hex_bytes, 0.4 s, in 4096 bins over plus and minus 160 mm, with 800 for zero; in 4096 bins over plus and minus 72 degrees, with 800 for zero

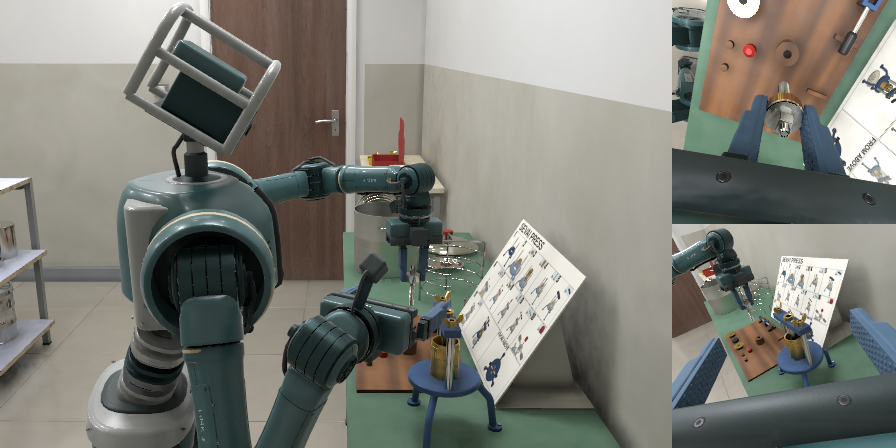R 84 331 843, 47 7 88, 88 3 -48, 110. L 164 469 1348, 0 100 0, 99 0 15, 30. Base. Camera 655, 0 26 97, 100 0 0

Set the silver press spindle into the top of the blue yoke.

8008008008008008000004717D0468800800800FFF800800800
